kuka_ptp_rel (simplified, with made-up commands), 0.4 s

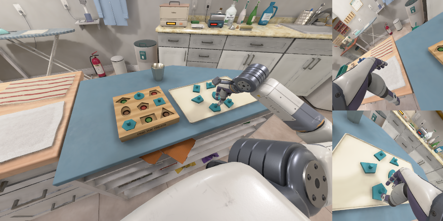R joints 129 120 -112 135 -124 88 -132, 339 -506 1001, 0 0 -100, 81 -58 0, 16, tips 15 25 124, 15 68 125, 7 44 74, -10 40 66, -22 39 59. L joints 131 51 -95 104 -88 88 -127, 524 218 1253, 0 0 -100, -100 0 0, 96, tips 15 12 123, 21 -106 124, 4 -106 125, -13 -107 122, -28 -104 102. Torso joints 680. Base. Camera 117 -43 1392, 58 -37 -73, -53 -84 0

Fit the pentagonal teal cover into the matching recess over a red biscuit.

R: PTP_REL {A1 -1.90, A2 1.13, A3 -2.85, A4 0.28, A5 -2.93, A6 -3.51, A7 1.06}
R: GRIP(8.8)
R: SET_thumb({thumb_x 0.1, thumb_y 4.9, thumb_z 0.0})
R: SET_index({index_x 0.2, index_y -4.5, index_z 0.1})
